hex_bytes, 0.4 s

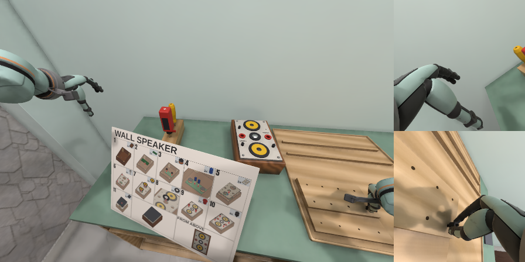R 523 479 163, 26 94 -21, 63 0 78, 1, tips 13 30 105, 13 50 106, 6 37 59. L -328 207 388, -1 94 35, 4 35 -94, 81, tips 13 8 104, 18 -86 105, 3 -87 105. Base. Head 9 29. Camera 525, -2 67 75, 100 4 0

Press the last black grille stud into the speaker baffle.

7C57FA749800800800FFF8008008008008008008018017EE800800800800800800000800800800800800800800800800800800800800800
